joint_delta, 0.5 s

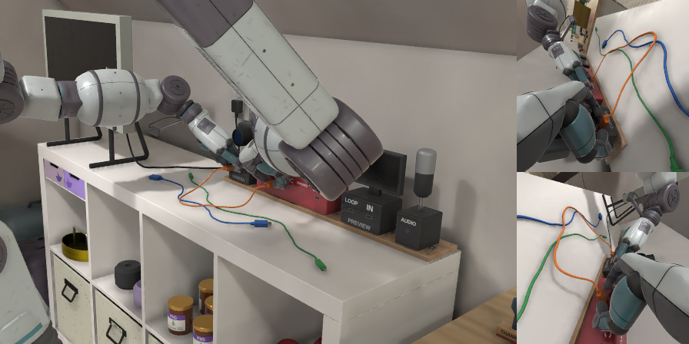R joints 50 24 -64 87 30 -34 -34, 725 66 49, 61 -5 -79, 14 99 4, 18, tips 25 31 134, 26 83 135, 8 55 84. L joints 37 33 -28 78 80 -55 -110, 755 231 49, 61 -9 -78, 16 99 1, 16, tips 23 -33 133, 26 -84 135, 9 -54 84. Torso joints 545. Camera -396 -849 493, 73 63 -28, 66 -75 3

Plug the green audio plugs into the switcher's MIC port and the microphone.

R461503539556433452560495t499503499i500498500m500499509 L476512526524542494508497t502498500i500502500m500500508
